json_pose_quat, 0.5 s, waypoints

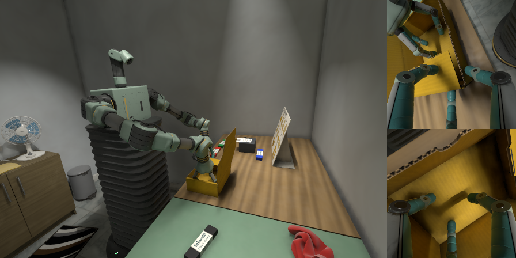R 523 -8 22, 1 26 -96, 88 47 13, 70, tips 0 -43 145, 37 22 145, -37 22 145. L 470 128 68, 25 -56 -79, -97 -12 -22, 57, tips 0 38 145, 33 -17 145, -30 -17 145. Base. Camera 836 -792 561, -41 87 -28, 91 41 -7
{"right": {"position": [0.523, -0.008, 0.022], "rotation": [0.065, -0.504, -0.854, -0.116], "gripper": 0.070, "thumb": [0.000, -0.043, 0.145], "index": [0.037, 0.022, 0.145], "middle": [-0.037, 0.022, 0.145]}, "left": {"position": [0.470, 0.128, 0.068], "rotation": [0.126, 0.687, -0.650, 0.300], "gripper": 0.057, "thumb": [0.000, 0.038, 0.145], "index": [0.033, -0.017, 0.145], "middle": [-0.030, -0.017, 0.145]}, "base": [0.000, 0.000, 0.000]}

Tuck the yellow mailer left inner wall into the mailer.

{"right": {"position": [0.521, -0.010, 0.004], "rotation": [0.068, -0.507, -0.851, -0.121], "gripper": 0.080, "thumb": [0.000, -0.044, 0.147], "middle": [-0.051, 0.021, 0.147]}, "left": {"position": [0.480, 0.123, 0.051], "rotation": [0.039, 0.699, -0.680, 0.218], "gripper": 0.054, "thumb": [0.000, 0.036, 0.144], "index": [0.030, -0.017, 0.145], "middle": [-0.029, -0.017, 0.143]}}
